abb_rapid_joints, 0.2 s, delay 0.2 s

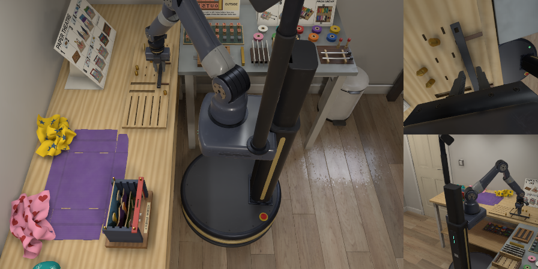R joints 44 57 86 1 38 -138, 398 -326 51, 0 0 -100, -100 -6 0, 28. Torso joints 579. Base. Camera 104 876 1293, 4 -56 -83, -100 -7 0
MoveAbsJ [44.1,56.7,85.6,0.6,37.6,-137.8], vmax, fine, tool0;
g_MoveTo 27.8;
Set_torso [579.4];
Set_base [0.0,0.0,0.0];

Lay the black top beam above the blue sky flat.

MoveAbsJ [44.1,58.3,85.1,0.6,36.6,-138.3], vmax, fine, tool0;
Set_base [0.1,-0.2,0.0];
